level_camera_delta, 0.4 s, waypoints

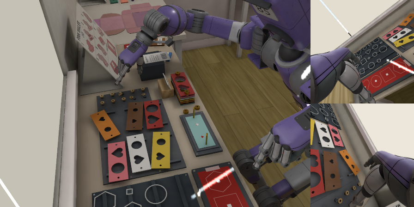R -137 587 881, -28 96 7, -66 -13 -74, 72, tips 15 -12 123, 15 106 124, 7 44 75, -10 40 66. L 231 473 380, 0 100 0, 98 0 21, 72, tips 15 12 123, 15 -105 124, 6 -43 74, -10 -40 66. Base. Camera 717, -4 63 77, 100 7 0

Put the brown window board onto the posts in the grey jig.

R531501526488525469500t500500500i500500500m500500500r500500500 L500500500500500500501t500500500i500500501m500499500r500500500 B500500500
